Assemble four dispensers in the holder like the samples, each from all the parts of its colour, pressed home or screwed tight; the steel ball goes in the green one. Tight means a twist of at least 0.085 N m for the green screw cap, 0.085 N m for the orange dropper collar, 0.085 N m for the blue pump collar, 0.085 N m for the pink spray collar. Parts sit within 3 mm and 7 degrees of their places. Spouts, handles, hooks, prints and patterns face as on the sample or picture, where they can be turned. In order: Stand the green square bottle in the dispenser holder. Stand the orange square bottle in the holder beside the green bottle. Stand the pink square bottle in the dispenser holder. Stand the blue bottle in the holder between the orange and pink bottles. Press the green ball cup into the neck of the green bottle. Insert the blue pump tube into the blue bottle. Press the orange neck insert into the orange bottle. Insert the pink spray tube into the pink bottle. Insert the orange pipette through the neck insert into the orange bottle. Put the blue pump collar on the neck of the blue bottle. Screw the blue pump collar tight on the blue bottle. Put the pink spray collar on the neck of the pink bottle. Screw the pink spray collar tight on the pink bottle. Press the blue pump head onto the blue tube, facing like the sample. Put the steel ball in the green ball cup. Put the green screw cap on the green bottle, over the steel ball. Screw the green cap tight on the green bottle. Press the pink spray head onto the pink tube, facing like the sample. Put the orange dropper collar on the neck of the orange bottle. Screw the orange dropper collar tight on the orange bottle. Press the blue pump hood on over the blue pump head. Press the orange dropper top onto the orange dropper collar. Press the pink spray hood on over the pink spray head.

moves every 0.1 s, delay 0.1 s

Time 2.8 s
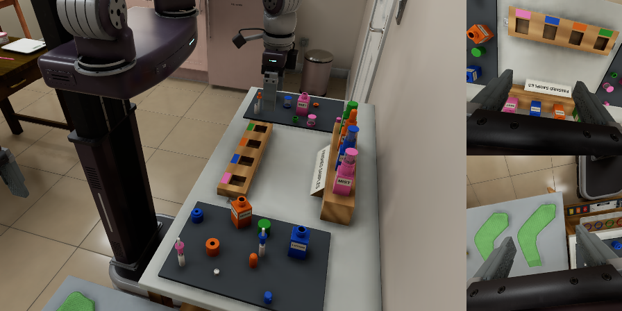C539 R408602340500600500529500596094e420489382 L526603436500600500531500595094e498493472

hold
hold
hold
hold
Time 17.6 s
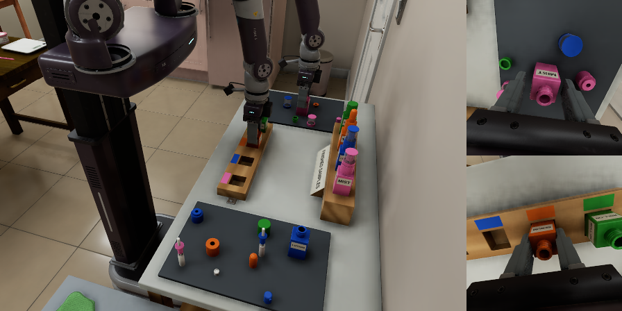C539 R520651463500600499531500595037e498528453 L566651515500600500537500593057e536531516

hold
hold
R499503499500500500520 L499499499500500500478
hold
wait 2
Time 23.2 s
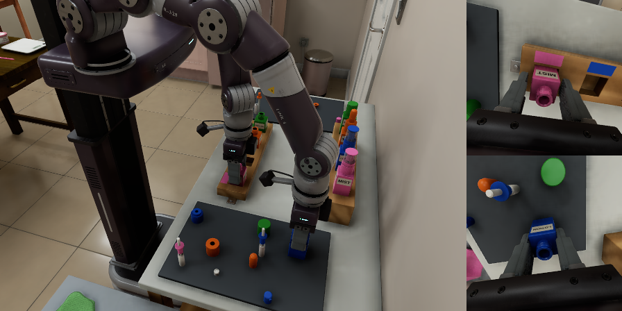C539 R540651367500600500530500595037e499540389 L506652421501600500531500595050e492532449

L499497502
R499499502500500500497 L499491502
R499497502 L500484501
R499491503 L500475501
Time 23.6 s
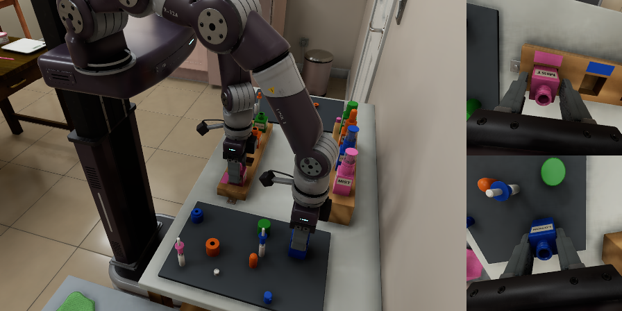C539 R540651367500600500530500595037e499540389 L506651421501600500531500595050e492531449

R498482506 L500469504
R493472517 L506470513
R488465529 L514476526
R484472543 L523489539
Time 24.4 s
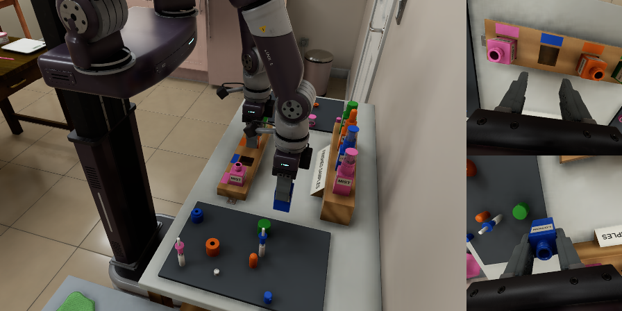C539 R531635391501600499530501595037e497518404 L519637442500600499531501595050e503515463

R478496557 L530508552
R477495557 L530510552
R478496558 L530512551
R479501557500501501500 L530513551
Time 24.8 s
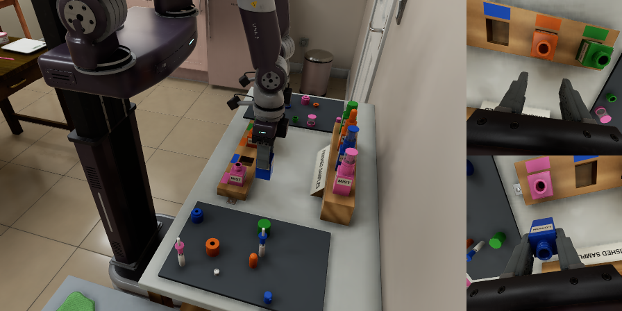C539 R522633416501600499531500595037e495511420 L533641464500600499531501595050e516517477

R480507554 L530514551501501499500
R483516543 L530514551
R489522528 L529514548
R493519514 L525513541
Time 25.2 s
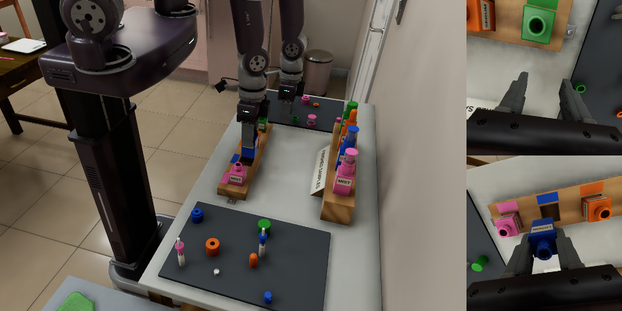C539 R514637439500600499532501595037e494512436 L547647486500600499532501595050e527523493

R497511504 L520510532
R499505500 L512506521
R498501500 L505503510
L501501504
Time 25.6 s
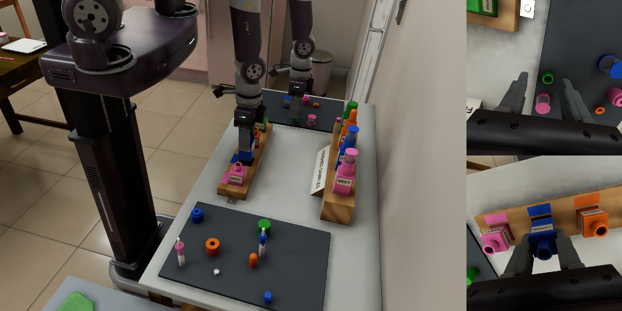C539 R513643443500600499532501595037e496518439 L556652500500600499532501595050e533528504

hold
hold
hold
hold
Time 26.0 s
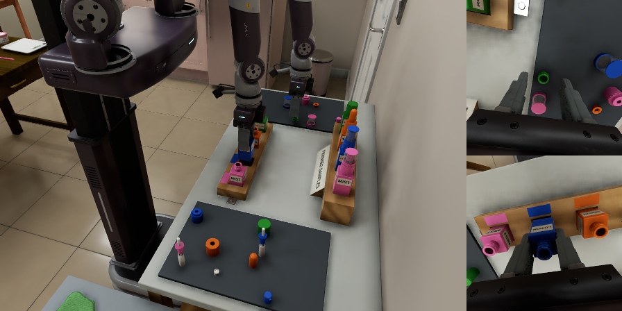C539 R513643443500600500532500595037e496518439 L557652501500600500532500595050e533529505

R499499499 L499499499
R498499498 L499499498
hold
R499500499
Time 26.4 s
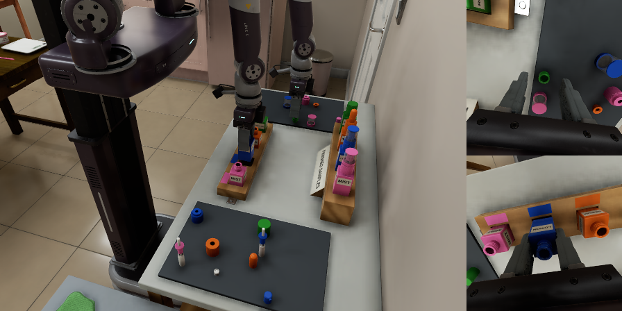C539 R513643443500600500532500595037e496518439 L557652500500600500532500595050e533529505

hold
hold
R500502498500499500500 L500506499500500500488
R501506497 L500513499
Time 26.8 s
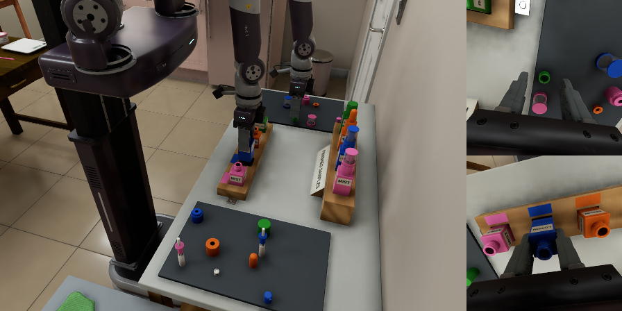C539 R513643443500600500532500595037e496518439 L557652500500600500532500595049e533529505

R501509498 L500514500
R500510499500499499500 L500511500
R499511499 L499506500
R499513499
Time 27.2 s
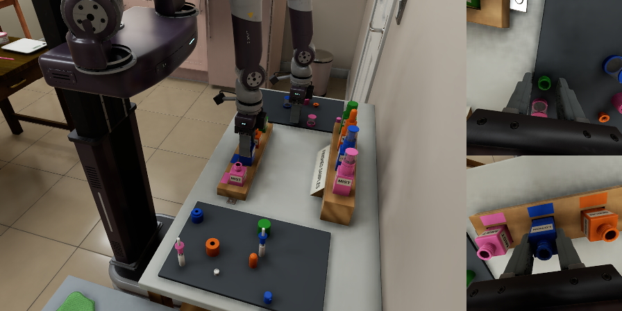C539 R514648442500600500530500595037e497521439 L557658500500600500532500595038e534535505

R499510500
R499507500
hold
hold
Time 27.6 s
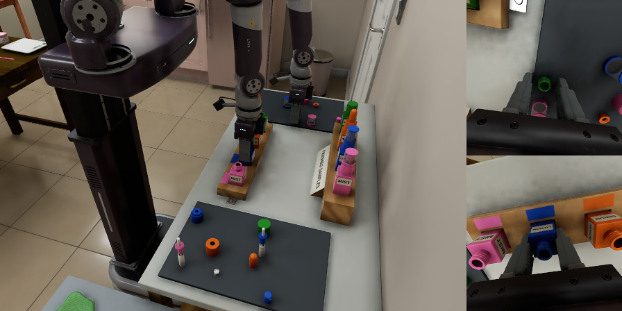C539 R514651442501600499530500595037e499526439 L557659500500600500532500595038e534535504

hold
R499502500500500500513 L500499499500500500472
hold
R499502499 L499499500
hold
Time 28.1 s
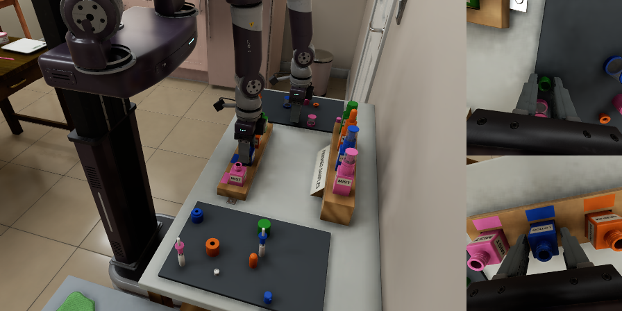C539 R514652442500600499530500595050e499526439 L557659500500600500532500595018e534535504

R499497500
R499490500
R498482500 L498498499
R499473500 L498492499
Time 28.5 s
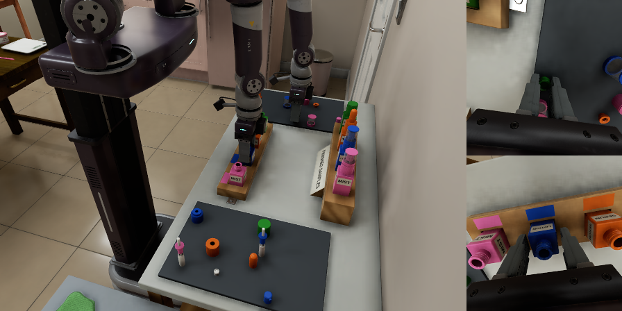C539 R514651442501600499530500595050e498525439 L557659500500600500532500595018e534535505

R499468496 L496484498
R500471482 L488472494
R501477465 L479463489
R502486450 L468464482
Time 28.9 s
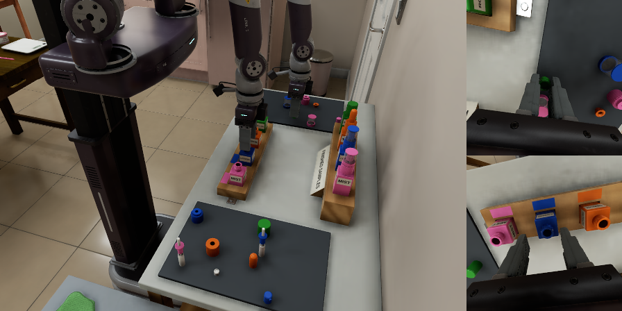C539 R514638439501600499530500595050e494513435 L555652499501600499532500595018e532528504

R503495440 L459470477
R504499437500501501500e500501475 L454476475e480471477
R504499437 L454480475
R504498436 L460489479
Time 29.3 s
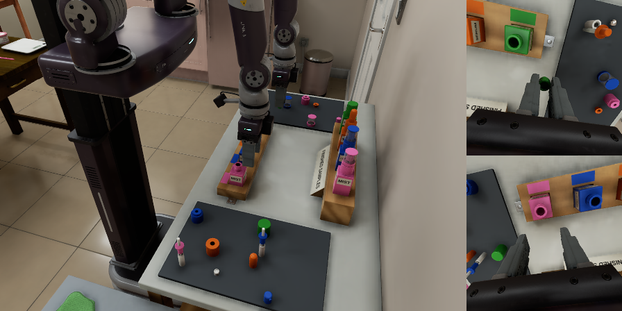C539 R516635414500600500531500595050e493511418 L539638491501600500532500595018e523512496

R504498437 L470498485
R504498437 L484503492
R504499438 L494505497
R503499446 L499504500
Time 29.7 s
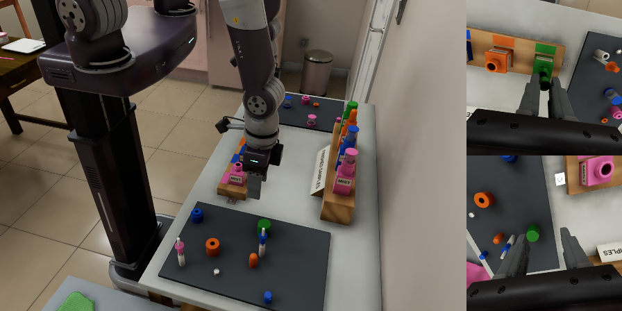C539 R517634386500600501531499595050e490513399 L526636484501600500532500595018e517509488

R502499457
R501499472 L499499501
R500499485
hold
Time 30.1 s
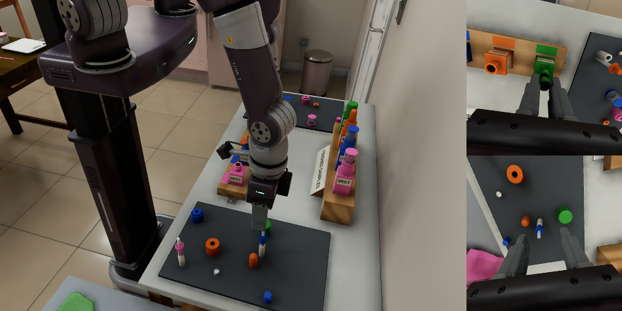C539 R519634367500600501531500595050e488517388 L526637484500600500532500595018e517510488

R500499499
hold
hold
hold
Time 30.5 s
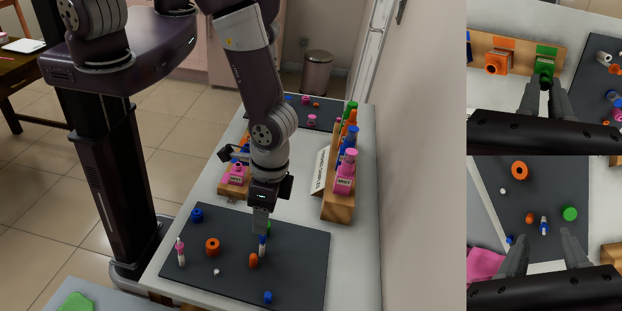C539 R519634365500600500531500595050e488518387 L526637484500600500532500595018e517510488

hold
R499499502 L499500502
hold
R499499502
hold
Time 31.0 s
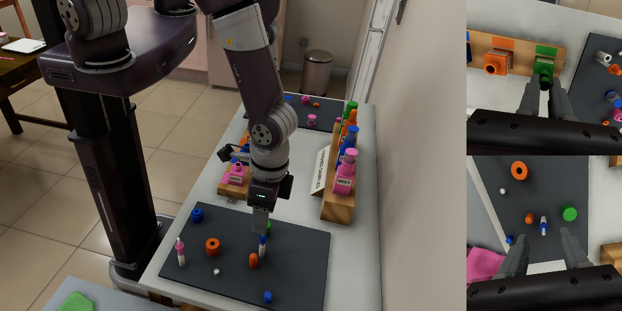C539 R519634366500600500531500595050e488517387 L525637484500600500532500595018e517510489

L499499501
hold
R499501500500500499480 L500502500
R500506499 L500506499
R500513499 L499509499
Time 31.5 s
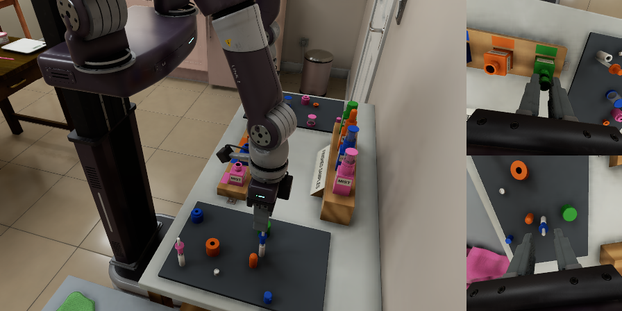C539 R519635365501600500531500595030e488518387 L526638484500600500532500595018e517511489

R500519499 L499511500
R500519500 L500511501
R500512501 L500510501
R500506501 L499510501
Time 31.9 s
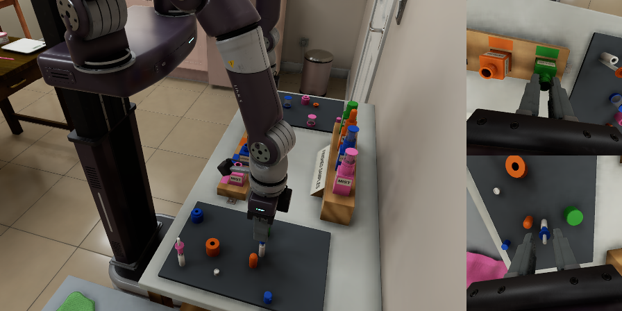C539 R519643365500600500531500595030e489524386 L526641483500600500532500595018e517515488

R500502501 L499509501
L499507501
L499502501
L499498501
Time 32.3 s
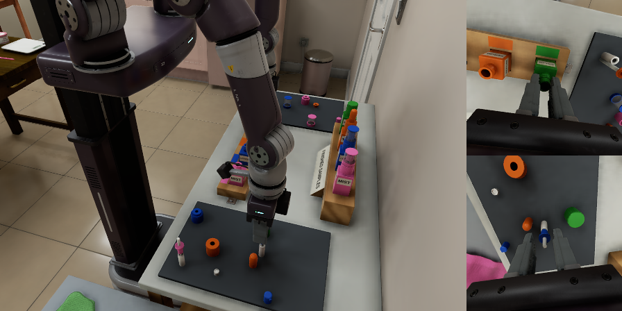C539 R519644365501600500531500595030e490526385 L526642483501600500532500595018e517515488

L499494501
L498493501
L498496501
hold
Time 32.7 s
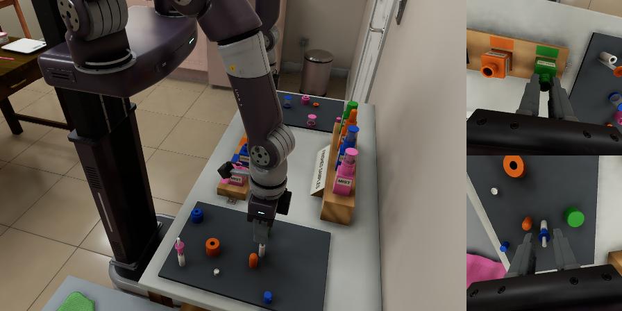C539 R519644365501600500531500595030e490526385 L526640483500600500532500595018e516514489

hold
hold
hold
L499503501
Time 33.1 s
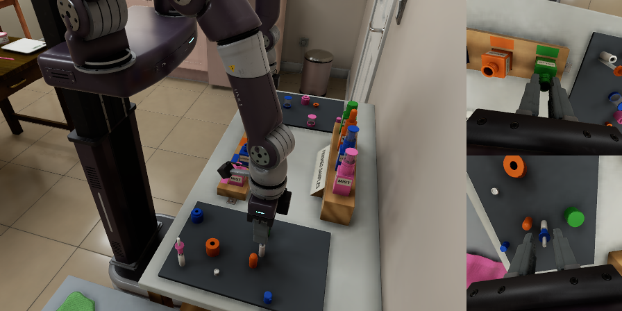C539 R519644365501600500531500595030e490526385 L526640483500600500532500595018e516513488

L499506501
L499504501
hold
hold
R500499501500500500470 L499501501500500500521
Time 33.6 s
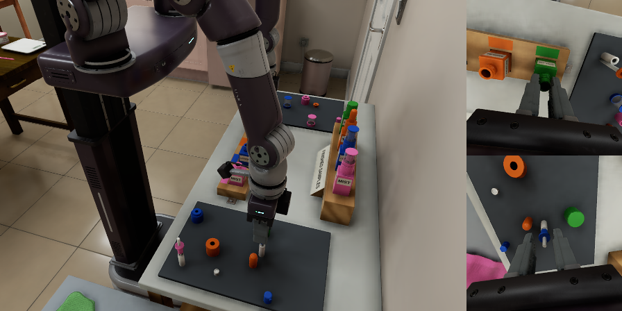C539 R519644365501600500531500595030e490526385 L526642483500600500532500595018e517515488

hold
R499499501 L500500501
hold
L499495501
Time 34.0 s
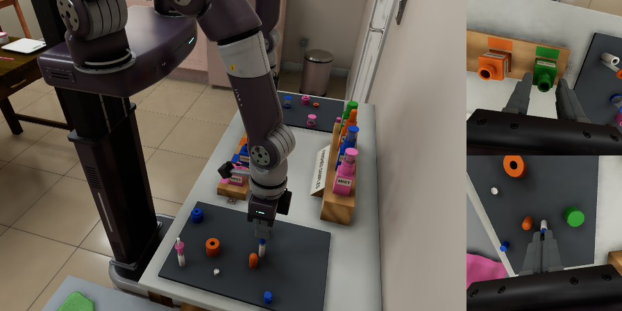C539 R519644365501600500531500595004e490526385 L526642483500600500532500595039e517515488

L499487501
L506482506
L517482516500502500500
R499495501 L529491526500503500500
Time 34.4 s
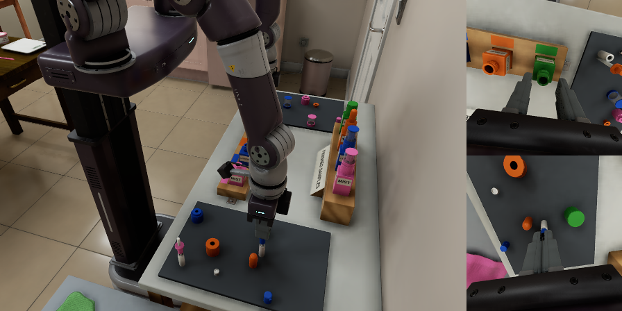C539 R519644365501600500531500595004e490526385 L527637484501600500532500595039e516511490

R499488502 L539504534500504501500
R500481502 L545513539500505500500
R500476501e497492502 L546516540501505499500e527522530
R499473504 L545516540501505499500
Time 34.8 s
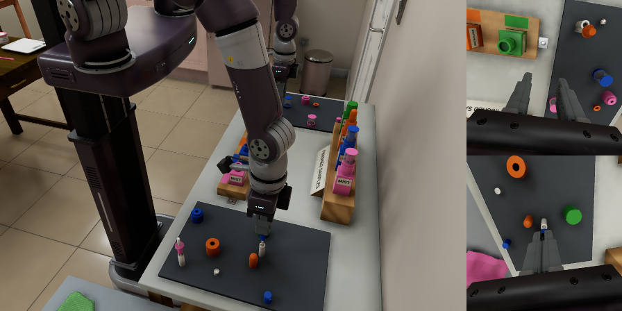C539 R519639365501600500531500595004e489522386 L543638497500600499538501593039e524513503

R498471510 L545516539500505499500
R497474524 L546516540500504499500
R495483543 L545516539501504499500
R495489556 L540516535501505499500
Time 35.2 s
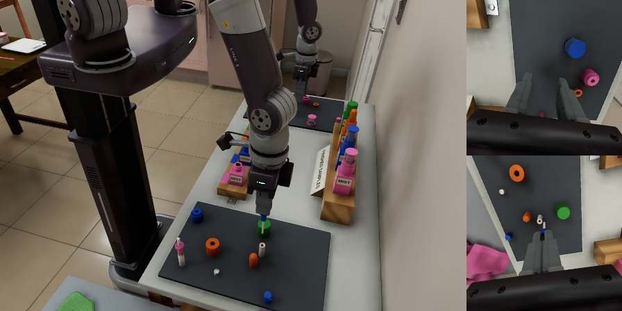C539 R519628370501600499531500595004e486512392 L564645514500600499544501590039e534525515

R494492560 L533514529501504499500
R493493560 L523511521501502499500
R493493560 L512507511
R493492560 L505503504
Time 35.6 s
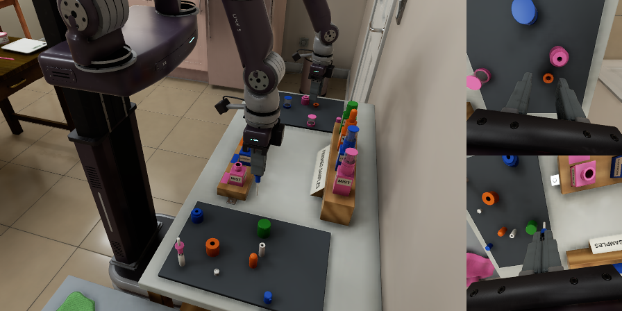C539 R517624396501600499531501595004e486504407 L579651526499600499549501587039e538538523

R494492559 L501500500500501499500
R494493560
R494493561
R494496555
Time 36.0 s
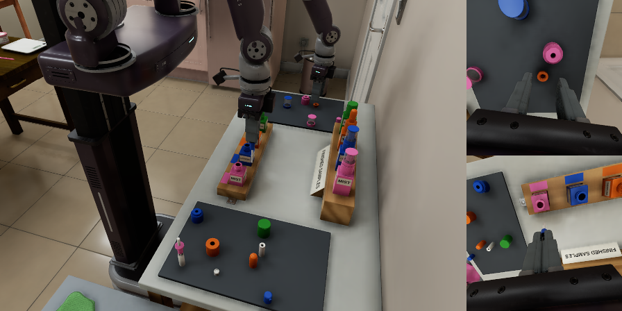C539 R515620422501600499531501595004e485499424 L581652527500600499550501587039e538540524

R495502544
R496506529
R498508514 L499499499
R499506504
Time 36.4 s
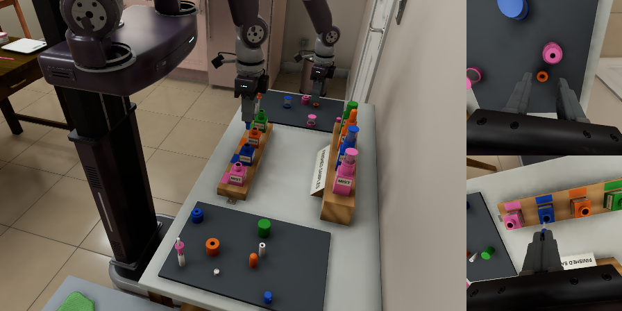C539 R513621442500600499531501595004e484500436 L581653527500600499550501587039e538540524

R499502500500500500500
R499500499
hold
hold
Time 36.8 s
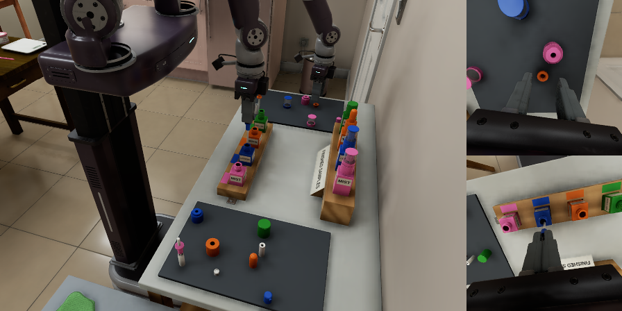C539 R514622443500600500531500595004e485501437 L581653527500600499550501587039e538540524

hold
hold
R499499498 L499498498
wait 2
R498500499
